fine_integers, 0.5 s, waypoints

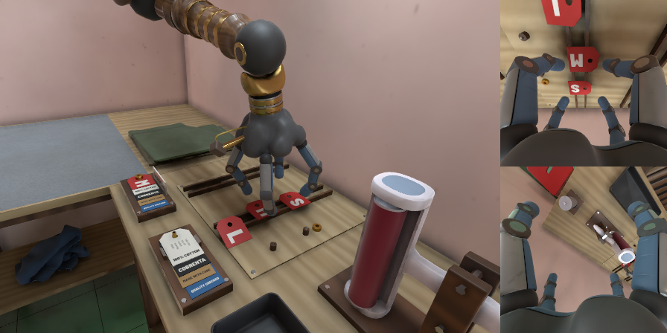R 645 -424 317, 0 0 -100, 0 100 0, 195, tips 0 -110 179, 109 0 179, 0 109 179, -109 0 179. L 610 24 52, 19 1 -98, -74 65 -14, 101, tips 0 60 179, 60 0 179, 0 -60 179, -60 0 179. Camera 304 -397 365, 44 77 -45, 87 -48 3
64513,-42416,31676,1,-31389,4,19540,0,-10958,17893,10937,2,17900,0,10937,17900,-10938,2,17899,60983,2390,5165,-12307,26881,-1029,10110,0,6032,17888,5990,14,17860,6,-6038,17881,-6018,-18,17911

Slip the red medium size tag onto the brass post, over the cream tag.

64518,-42413,31670,0,-31399,17,19540,0,-10955,17894,10935,2,17900,0,10935,17900,-10935,2,17900,61155,2334,2759,-12357,26769,-993,10168,0,6073,17907,6031,15,17867,6,-6078,17887,-6058,-18,17917
